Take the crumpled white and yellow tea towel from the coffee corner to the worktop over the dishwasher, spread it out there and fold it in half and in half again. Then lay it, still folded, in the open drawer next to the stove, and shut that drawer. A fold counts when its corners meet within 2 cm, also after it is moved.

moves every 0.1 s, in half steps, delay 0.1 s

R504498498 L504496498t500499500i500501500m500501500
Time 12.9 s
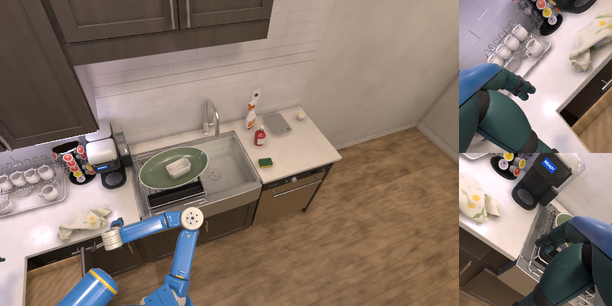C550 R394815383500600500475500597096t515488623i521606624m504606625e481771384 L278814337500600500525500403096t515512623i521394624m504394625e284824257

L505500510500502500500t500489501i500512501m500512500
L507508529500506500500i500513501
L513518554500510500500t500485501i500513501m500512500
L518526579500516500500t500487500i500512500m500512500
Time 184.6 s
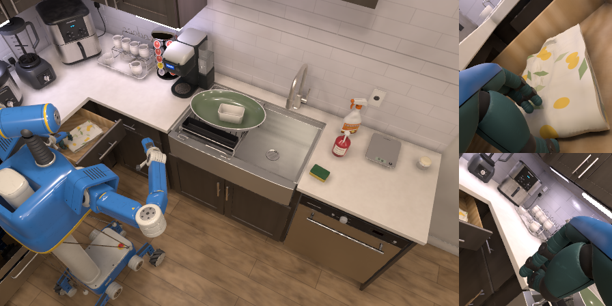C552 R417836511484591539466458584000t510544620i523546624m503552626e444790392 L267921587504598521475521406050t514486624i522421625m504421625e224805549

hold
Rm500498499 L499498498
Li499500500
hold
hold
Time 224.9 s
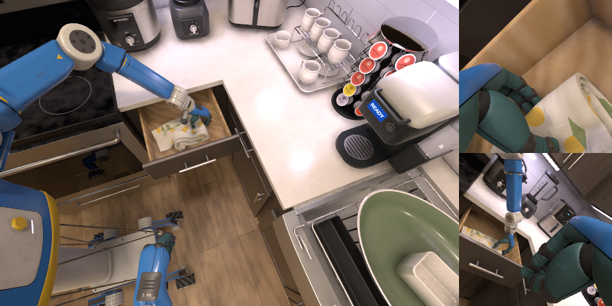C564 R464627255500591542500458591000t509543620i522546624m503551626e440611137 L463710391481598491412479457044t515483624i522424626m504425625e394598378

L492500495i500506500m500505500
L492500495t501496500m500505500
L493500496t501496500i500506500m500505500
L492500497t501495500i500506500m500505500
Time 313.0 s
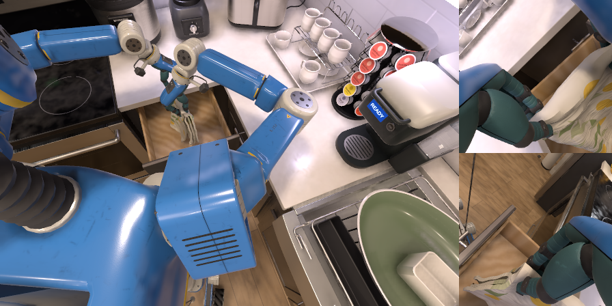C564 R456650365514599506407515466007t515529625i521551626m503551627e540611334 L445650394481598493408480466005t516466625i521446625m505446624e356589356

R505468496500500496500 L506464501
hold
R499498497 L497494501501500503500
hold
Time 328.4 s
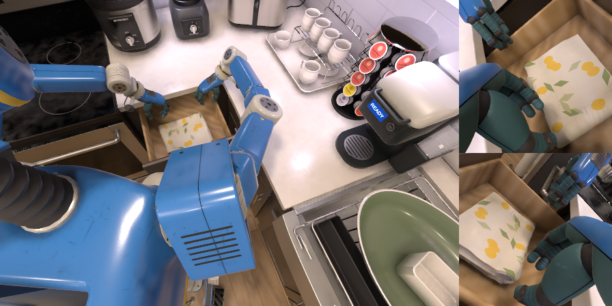C564 R475684405490599497405490472034t515522624i521571625m504572626e521623339 L423678381479597488416476451034t515478624i521429625m504429625e339600347

R502492489500502496500 L546504486501506498500e533510518
R506492487501504494500 L571510481502508497500e548514525
R508490486501506494500 L584512479503510495500
R507488485503506492500 L590514476503510495500
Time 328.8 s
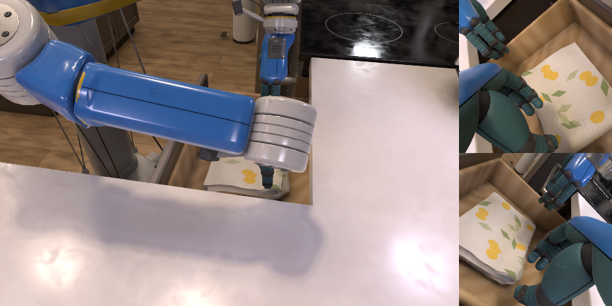C544 R521605347502600508525492596034t515522624i521571625m504572626e440545337 L522601397500597523503477597041t515481624i521425625m504425625e539523487

R484488503492506502500 L434516434494508500500
R484488503494504502500 L434522434494508500500
R486490504496504502500 L438528436494508500500
R490492502496502502500 L444538436494508500500
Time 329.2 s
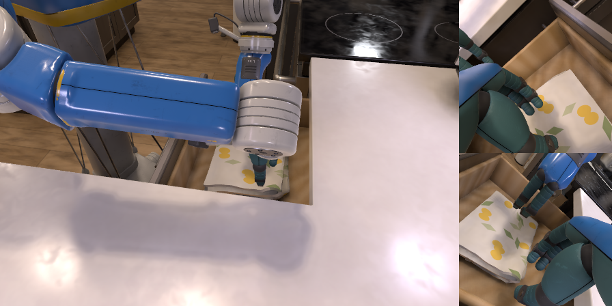C544 R518603346501600502529498596034t515522624i521571625m504572626e434545334 L509605383501598519509481598042t515482624i521425625m504425625e537529473

R494494502 L450546438494508500500
R498494502498502500500 L456554442496508500500e462538437
L460558447496506500500e460538443
L467550457496504500500e464534455
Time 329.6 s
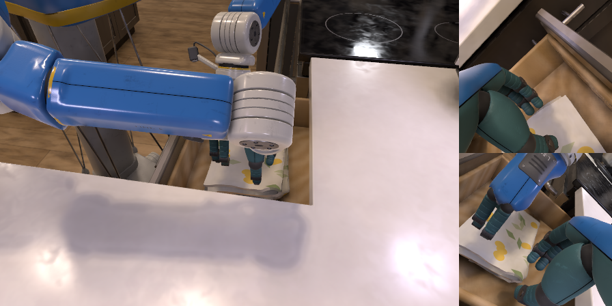C544 R517602346500600500530500595034t515522624i521571625m504572626e433544333 L499615370502599516515484598042t515482624i521425625m504425625e530538460

R498498502 L475538469496504500500
L487516484
L494504496
hold
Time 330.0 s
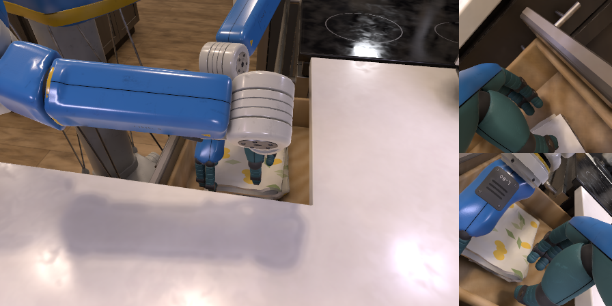C544 R517603346500600500531500595034t515522624i521571625m504572626e433544333 L494623362503599514517485597042t515482624i521425625m504425625e524543452

hold
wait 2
R500496504 L502496504
hold
hold
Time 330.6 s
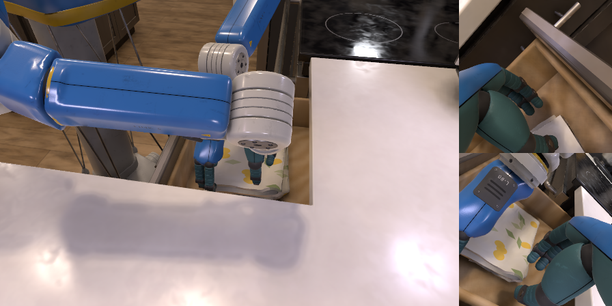C544 R517603346500600500531500595034t515522624i521571625m504572626e433544333 L494623362503599514517486597042t515482624i521425625m504425625e524543453

hold
L502510502
L502526502
L502534504
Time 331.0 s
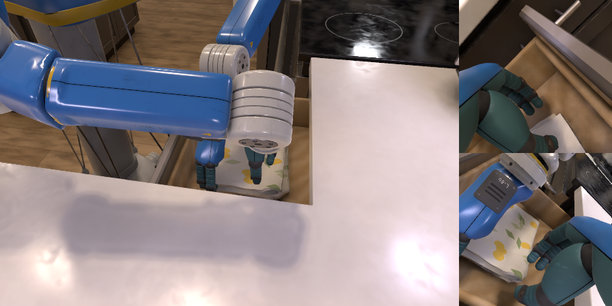C544 R517602346500600500531500595034t515522624i521571625m504572626e433544333 L494625362503599514517486597042t515482624i521425625m504425625e524543453

L500532502
L500530502
L498524502
L500514504
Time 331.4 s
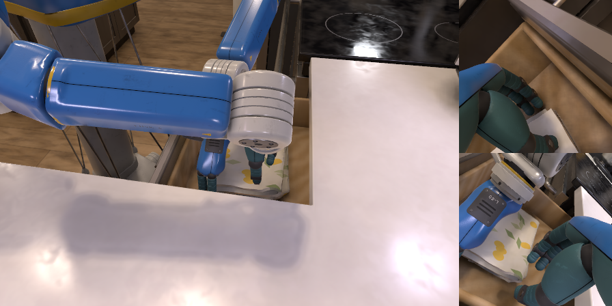C544 R517602346500600500531500595034t515522624i521571625m504572626e433544333 L494632362503599514517486597042t515482624i521425625m504425625e521547452

hold
hold
L500500506t500495500i500504500m500504500
L502500508
L502500510i500504500m500504500
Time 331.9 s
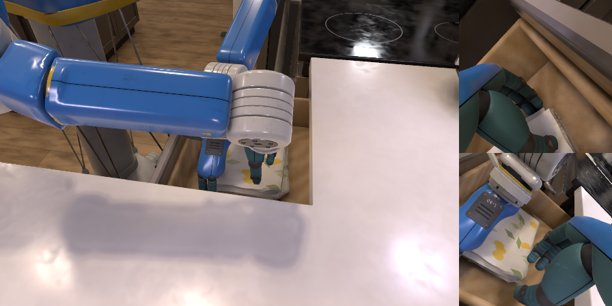C544 R517602346500600500531500595034t515522624i521571625m504572626e433544333 L494633363503599514517486597041t515481624i521425625m504425625e521548452

L502500510t501496500i500504500m500504500
L502500510t500496500i500504500m500504500
L502500510i500504500m500504500
L500500512t500502500i500504500m500504500
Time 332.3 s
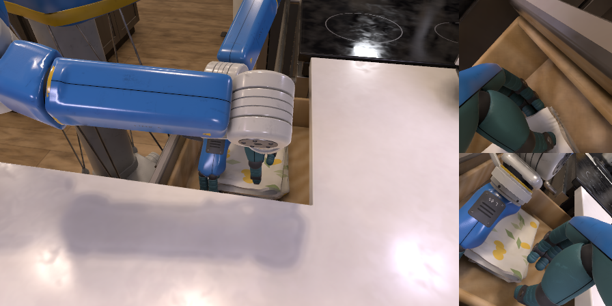C544 R517602346500600500531500595034t515522624i521571625m504572626e433544333 L495633364503599514517486597031t515476624i521431625m504431625e521548453

L500502512i500504500m500504500
L502502512i500504500m500504500
L502500510i500504500m500504500
L502502510i500504500m500505500
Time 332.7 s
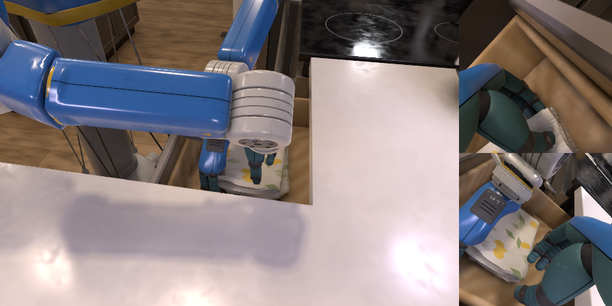C544 R517602346500600500531500595034t515522624i521571625m504572626e433544333 L495633365503599514517486597026t515476624i521435625m504436625e522549454

L502502512i500505500m500505500
L502502512i500505500m500505500
L502502512i500505500m500505500
Li500505500m500505500
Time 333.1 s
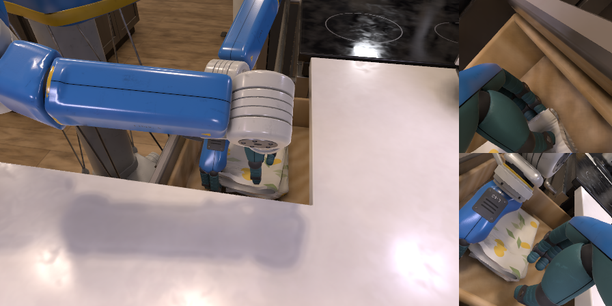C544 R517602346500600500531500595034t515522624i521571625m504572626e433544333 L495633366503599514517486597020t515476624i521440625m504441625e523549456

Li500505500m500505500
Li500505500m500505500
Li500506500m500505500
Li500506499m500505500
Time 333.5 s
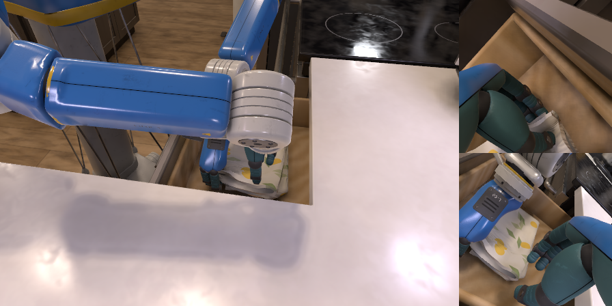C544 R517602346500600500531500595034t515522624i521571625m504572626e433544333 L495633367503599514517486597015t515477624i521446626m504447625e523549456

Li500507499m500506500
Lt502485498i499510496m501505498
Lt503471492i498518492m501509495
Lt505459484i496524486m501513492
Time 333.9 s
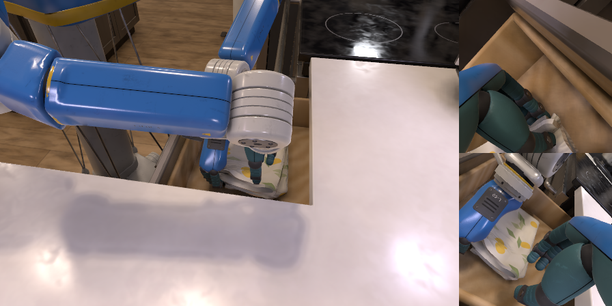C544 R517602346500600500531500595034t515522624i521571625m504572626e433544333 L495633367503599514517486597010t514477624i521452625m504452626e523549456

Lt505459484i497523487
hold
Lt505461483i497524486m501512493
Lt505460483
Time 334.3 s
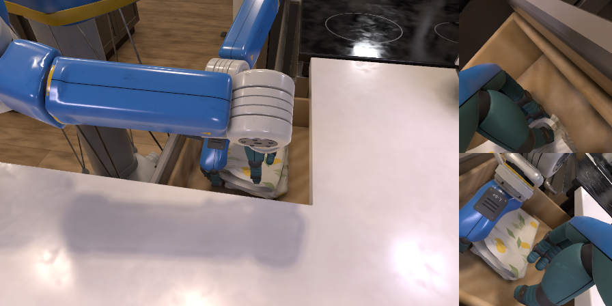C544 R517602347500600500531500595034t515522624i521571625m504572626e433544333 L495633367503599514517485597004t515472624i521453624m505453625e523549456

L500498502
L502482508494500502500
L505464516492500502500t505460482m502512493e523484527
L507450524488500502500e531478539
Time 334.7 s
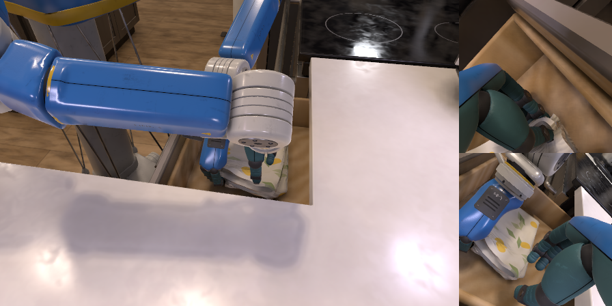C544 R517602346500600500531500595034t515522624i521571625m504572626e433544333 L495632368502599513517486598003t515471624i521453625m503454625e524548457

L507444528486500502500
L509444534486500504500
L511448540486500504500
L513450542484500503500
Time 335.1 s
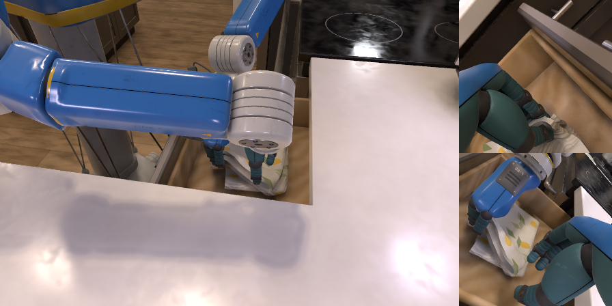C544 R517602346500600500531500595034t515522624i521571625m504572626e433544332 L497622372501600505517495598003t515471624i521452625m504454625e530544467

L512454544482500503500
L513458540484500503500
L509464534486500502500
L505478520492500502500i496526485
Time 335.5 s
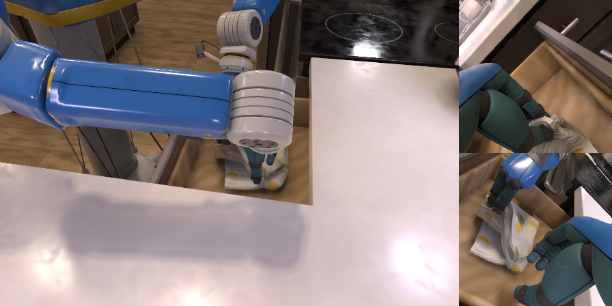C544 R517602346500600500531500595034t515522624i521571625m504572626e433544332 L500613380499600493517507598003t515470624i521452625m504454625e534542481

hold
L498498502
hold
L498498502
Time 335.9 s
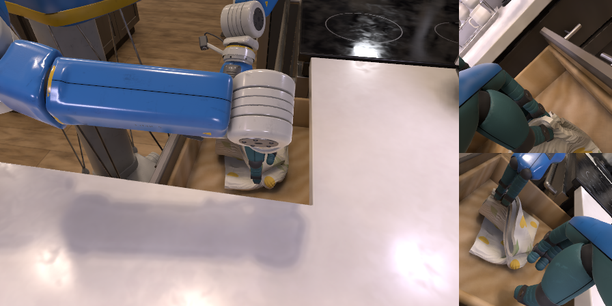C544 R517602347500600500531500595034t515522624i521571625m504572626e433544333 L500611382498599490517510598003t515470624i522452625m504453626e535541485

hold
R498498504500498500500t500505500i500496500m500494500
R490506514500496500500 L502494508496500500500
R481514525500492500500t500505500i500496500m500494500 L505492516492500502500
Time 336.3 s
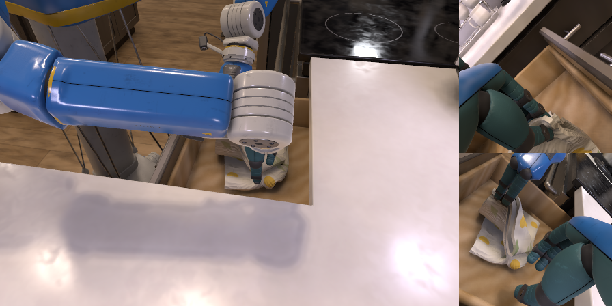C544 R517603347500600500530500595030t515524625i521570625m504569626e433544333 L500611383498599490517510598003t515470624i522452625m504453626e535541485

R473520535500490500500t500505500i500496500m500494500e484510497 L507492522490500502500
R471522541500490500500t500505500i500496500m500494500 L505492524488500502500
R471528539500490500500i500496500m500494500 L505492522488500502500
R473534537500492500500t500504500i500496500m500494500 L505492520490500502500
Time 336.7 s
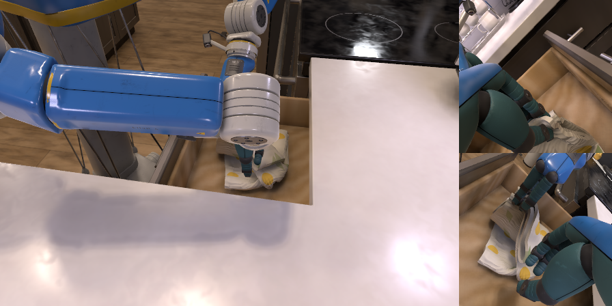C544 R512607354500600500524500597018t515530625i521565625m504561626e430546332 L502610386497598483517517597002t515470624i522452625m504453626e534542492

R477538533500494500500t500505500i500496500m500494500 L505494516492500502500
R479540533500494500500t500505500i500496500m500494500 L506496514494500502500
R483542531500494500500t500505500i500495500m500494499 L504496512494500502500
R483544527500496500500t500505500i500495500m500495499 L502496512494500500500
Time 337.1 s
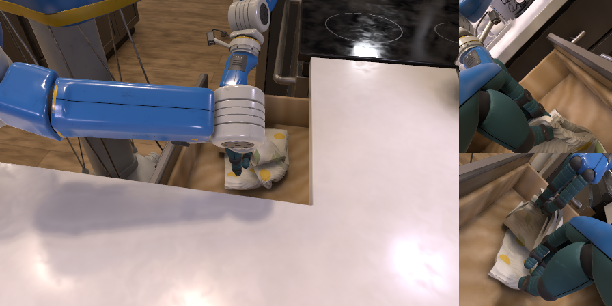C544 R507616360500600500519500598007t515535625i521560625m504554626e427551333 L503609389496597478517523596002t515470624i522452625m504453626e534542498

R485538523t500505500i500495500 L500496510494500500500
R487530520500498500500t500505500i500495500 L500494508
R492518512t500504500i500495500 L500496506
R496506506t500504499i500498499m500499500
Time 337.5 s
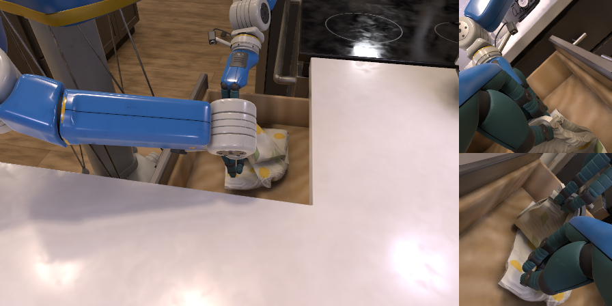C544 R505623365500600500517500599000t516541625i521554626m504550625e425555335 L504608391496597475517526595002t515470624i522452625m504453626e533543501

Rt501515494i499491496m500495498
Rt503528486i498483491m501491495
Rt502521490i499487494m501493496
Rt501511496i498492497m501497499
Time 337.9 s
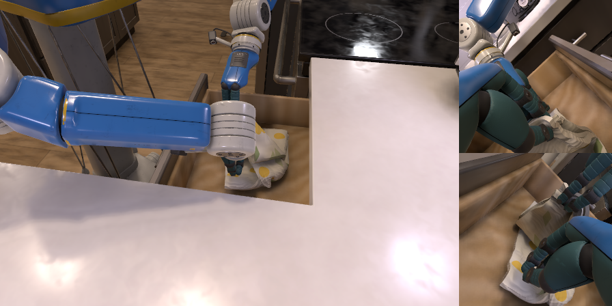C544 R505624365500600500517500599000t515546623i524552625m504548624e425556336 L504609391496597475516526595002t515470624i522452625m504453626e533543502

Rt500501500i497499500m500501501
R498496498t500498500i498500500 L496498500
Rm499501500
hold
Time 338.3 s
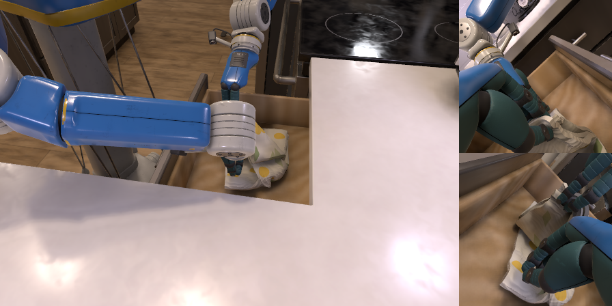C544 R505624365500600500517500599000t515544623i522554625m504549625e425556336 L504609391496597475516526595002t515470624i522452625m504453626e533543502

hold
hold
R498510504
R498522506
R498528506t500501500
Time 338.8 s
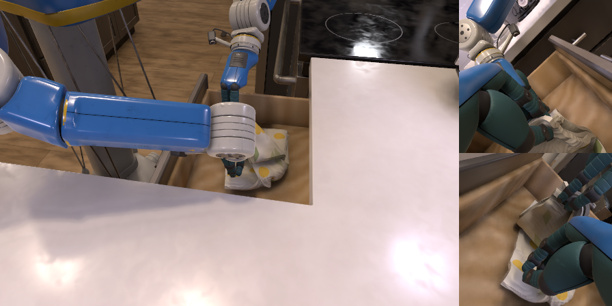C544 R505625365500600500517500599000t515544623i521554625m504549624e425556336 L504609391496597475516526595002t515470624i522452625m504453626e533543501

R498528506
R498528506
R498524504m501500500
R498514500t501514494i499490496m501495498
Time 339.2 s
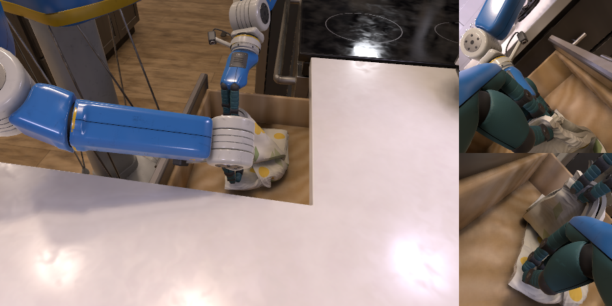C544 R504632366500600500517500599000t515544623i521554625m504549624e426559338 L504609391496597475516525595002t515470624i522452625m504453626e533543501

Rt503527486i498481491m501491495
Rt505533481i498477488m501489494
hold
hold
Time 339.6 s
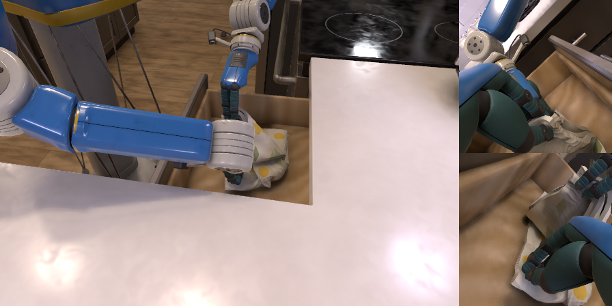C544 R504633366500600500517500599000t514549621i521552625m503547624e427560339 L504609391496597475516526595002t515470624i522452625m504453626e533543501

hold
R488498498500498500500
R476498493500496500500e486494490
R468498491500494500500i498477488
R466498491500494500500
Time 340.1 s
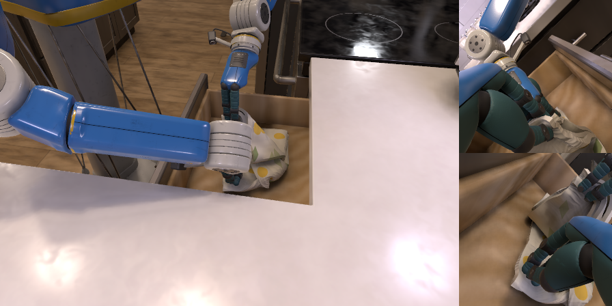C544 R503633365500600500516500599000t513550621i521552625m503547623e425559338 L504609391496597475516526595002t515470624i522452625m504453626e533543501

R466498495498494500500 L498498500
R466498495498496500500
R468498499498496500500
R472498499498496500500
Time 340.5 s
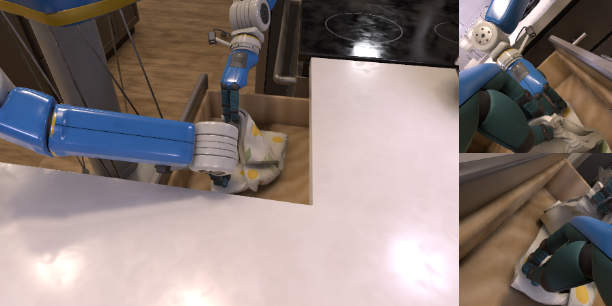C544 R496633364500600499512501599000t513550621i521552625m503547623e420559335 L504609391496597475516526595002t515470624i522452625m504453626e533543501

R482498499
hold
hold
hold
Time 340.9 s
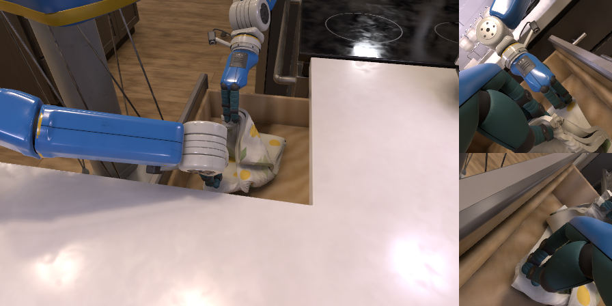C544 R492633363500600498510502599000t513550621i521552625m503547623e417558334 L504609391496597475516526595002t515470624i522452625m504453626e533543501

R500478502
R502458500
R516446493500502500500
R531448483500506500500
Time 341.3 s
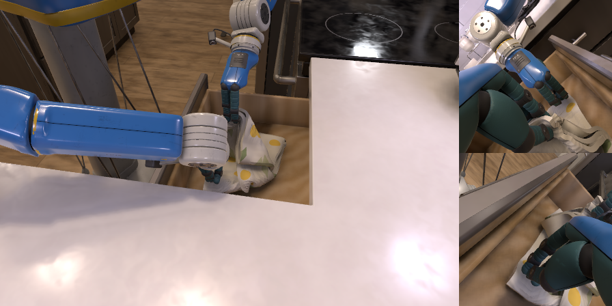C544 R493628363500600498510502599000t513550621i521552625m503547623e416557333 L504609391496597475516525595002t515470624i522452625m504453626e533543501

R545456478502510500500
R553464474502512500500
R555470472502512500500t506527484i498478488m502492495
R555472472500510500500
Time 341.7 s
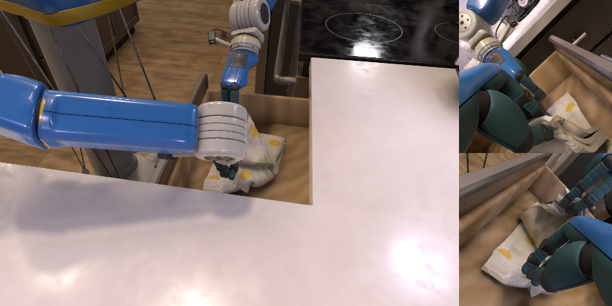C544 R502620358500600499517501599000t513550621i521552625m503547623e422554333 L504609391496597475516525595002t515470624i522452625m504453626e533543501

R549474474500510498500t505525485i498480489m501492495e546480508
R539480481500508498500t502519489i498483492m497494497
R522486489500506500500t500512493i499488495m496497498
Rt499504497i500493498m497500500
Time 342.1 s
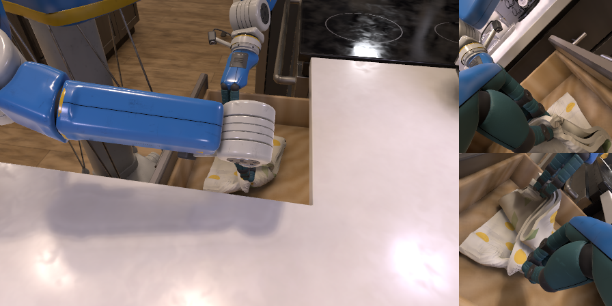C544 R512616353500600500523500597000t515550621i521554625m505547624e430550334 L504609391496597475516525595002t515470624i522452625m504453626e533543501

Rt500495500i501499500m499503502
Rt500494501i500501501
Rm499503502
R498498500500502498500 L502496500
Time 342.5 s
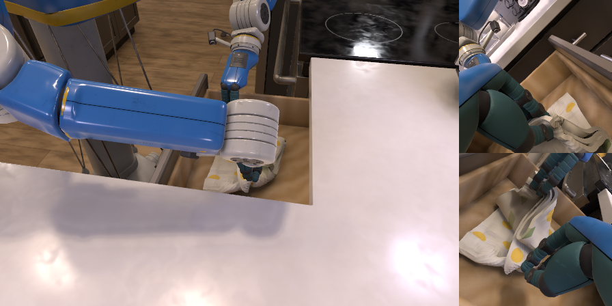C544 R512616353500600500524500597000t515546621i523554626m503548625e431550335 L504609391496597475516526595002t515470624i522452625m504453626e533543501

R496500500500508498500m500502501 L506496500
R494500500500514500500t499499500 L510494500
R492500502500516500500t500512495i499491496m501496498 L512494500
R494500502500518500500t502524488i497482491m501491495 L514494498
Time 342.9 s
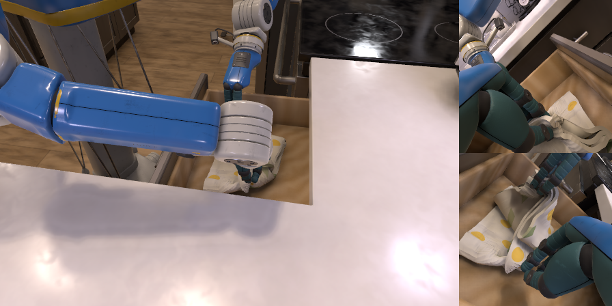C544 R512616353500600500530500595000t514544621i523554626m503551626e429551334 L505608391496597475516525595002t515470624i522452625m504453626e534542501

R494502500500518500500t503528485i498480489m501490494 L514494498
R494502500500518500500t503518491i499487494m501493496 L514494500
R494500500500518500500t503509495i503493497m502495498 L514494500
R494500500500518500500t502501498i503498500m502497499 L514494498
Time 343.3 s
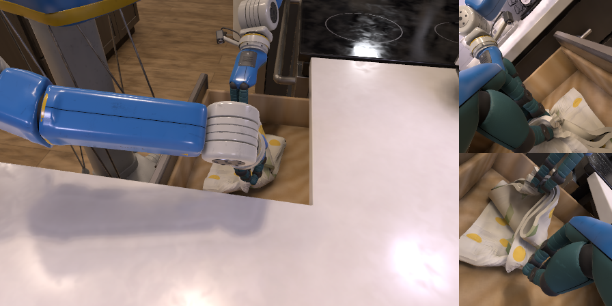C544 R511617353500600500542500591000t513551620i523549624m501550625e425552333 L508608390496597475516525595002t515470624i522452625m504453626e535539501

R494500500500518500500t499489503i499508504m501501501 L514494498
R494500502500518498500 L514494500
R494500500500518498500t498490503i500505502 L514494500
R492502500500518500500 L514494500
